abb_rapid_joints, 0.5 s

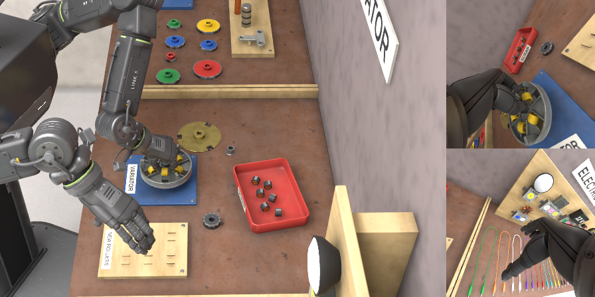R joints 141 54 -120 90 99 -72 32, 561 -308 342, 0 0 -100, 100 0 0, 81, tips 13 -10 103, 18 89 104, 3 90 105, -11 90 102, -24 88 86. L joints 128 2 -134 117 87 -73 124, 436 73 79, -12 26 -96, -91 -41 0, 4, tips 13 -28 104, 13 -51 105, 6 -38 53, -8 -35 47, -18 -35 43. Torso joints 633. Base. Camera 979 -905 1235, -27 66 -70, 92 39 1
T_ROB_R: MoveAbsJ [140.9,53.9,-120.1,89.8,98.6,-71.5,32.4], vmax, fine, tool0;
T_ROB_R: g_MoveTo 80.6;
T_ROB_R: Set_thumb [12.5,-10.4,103.3];
T_ROB_R: Set_index [17.7,89.0,104.3];
T_ROB_R: Set_middle [3.3,89.6,105.3];
T_ROB_R: Set_ring [-10.5,89.9,102.2];
T_ROB_R: Set_little [-23.7,87.8,85.8];
T_ROB_L: MoveAbsJ [127.6,2.0,-134.0,117.4,86.9,-72.7,123.5], vmax, fine, tool0;
T_ROB_L: g_MoveTo 3.9;
T_ROB_L: Set_thumb [12.9,-27.9,104.0];
T_ROB_L: Set_index [13.4,-50.6,105.1];
T_ROB_L: Set_middle [5.6,-38.3,52.8];
T_ROB_L: Set_ring [-8.1,-35.2,47.2];
T_ROB_L: Set_little [-18.4,-34.7,43.1];
Set_torso [633.3];
Set_base [0.0,0.0,0.0];

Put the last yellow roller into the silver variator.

T_ROB_L: MoveAbsJ [126.1,1.4,-134.8,117.0,85.8,-72.4,124.9], vmax, fine, tool0;
T_ROB_L: g_MoveTo 0.0;
T_ROB_L: Set_thumb [13.9,-39.5,100.2];
T_ROB_L: Set_index [14.8,-39.9,101.8];
T_ROB_L: Set_middle [5.5,-37.8,53.1];
T_ROB_L: Set_ring [-8.2,-34.4,47.7];
T_ROB_L: Set_little [-18.1,-34.7,43.0];
Set_base [0.0,-0.1,0.0];
